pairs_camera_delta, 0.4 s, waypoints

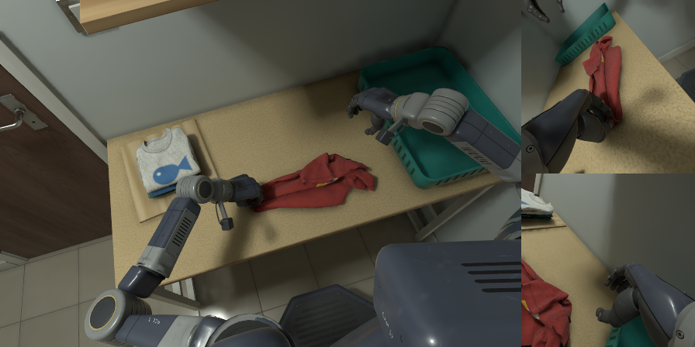R 257 -133 817, -3 31 95, -58 -78 23, 45, tips 15 17 124, 21 77 125, 4 77 125, -13 77 121, -27 80 109. L -28 91 940, 9 46 88, -87 46 -15, 0, tips 16 -47 121, 21 -60 125, 4 -58 124, -12 -56 121, -27 -57 109. Base. Camera 1687, -9 -46 -88

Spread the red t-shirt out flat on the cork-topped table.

R: position x=+0 y=+0 z=+0 grip=+1 thumb thumb_x=+0 thumb_y=+0 thumb_z=+0 index index_x=+0 index_y=-1 index_z=+0 middle middle_x=+0 middle_y=+0 middle_z=+0 ring ring_x=+0 ring_y=+0 ring_z=+0 little little_x=+0 little_y=-1 little_z=+0 | L: position x=+1 y=-5 z=-11 rotation rx=-0.2 ry=-0.1 rz=+0.1 grip=+1 thumb thumb_x=+2 thumb_y=-14 thumb_z=-6 index index_x=-1 index_y=+13 index_z=-4 middle middle_x=+1 middle_y=+5 middle_z=-1 ring ring_x=+0 ring_y=+0 ring_z=+0 little little_x=+0 little_y=+1 little_z=+0 | base forward=+0 left=+0 turn_left=+0.0
